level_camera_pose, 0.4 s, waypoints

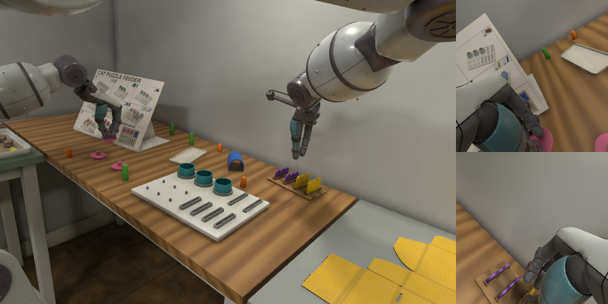R 249 336 943, 0 100 1, 44 -1 90, 18, tips 21 39 153, 34 77 155, 9 78 154. L -404 374 1104, 0 100 0, -52 0 -86, 2, tips 22 -42 153, 34 -65 154, 9 -65 154. Base. Camera 473, 3 35 94, 100 -8 0
R562584486500600501544499590018t500500500i500500500m500500500 L399594526500600500448500414002t500500500i500500500m500500500 B500500500

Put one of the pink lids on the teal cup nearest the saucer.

Ri500501500 L421592515500600500447501415000t501490497i498507498m499505498 B499500500
